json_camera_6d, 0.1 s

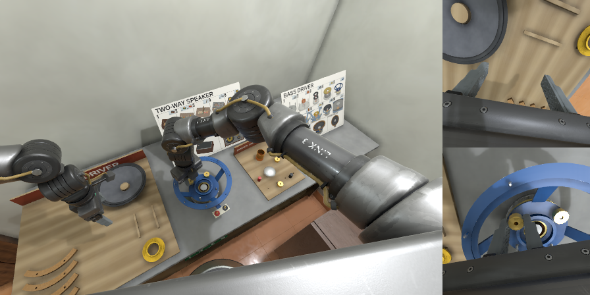R -127 136 752, 0 61 79, 70 -56 44, 23. L -402 216 630, 0 61 79, 55 66 -51, 88. Base. Camera 763, 0 -61 -79
{"right": {"position": [-0.127, 0.136, 0.752], "rotation": [-0.712, -0.554, 0.432, 0.702, -0.563, 0.436], "gripper": 0.023}, "left": {"position": [-0.402, 0.216, 0.630], "rotation": [0.833, -0.436, 0.342, 0.554, 0.660, -0.508], "gripper": 0.088}, "base": [0.000, 0.000, 0.000]}

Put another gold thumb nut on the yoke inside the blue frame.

{"right": {"position": [-0.127, 0.140, 0.758], "rotation": [-0.712, -0.555, 0.431, 0.703, -0.563, 0.435], "gripper": 0.000}, "left": {"position": [-0.402, 0.216, 0.631], "rotation": [0.832, -0.435, 0.343, 0.554, 0.660, -0.507], "gripper": 0.088}, "base": [0.000, 0.000, 0.000]}
